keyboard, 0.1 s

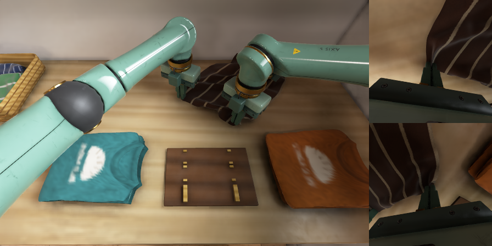R 156 433 324, 0 100 -1, 68 -1 -73, 2. L -11 444 438, 1 100 2, 88 0 -48, 3. Base. Head 0 54. Camera 1237, 0 81 58, 100 0 0

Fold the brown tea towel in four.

R> a4 r6 w1 q1 z3 L> a5 r9 s2 q1 z2
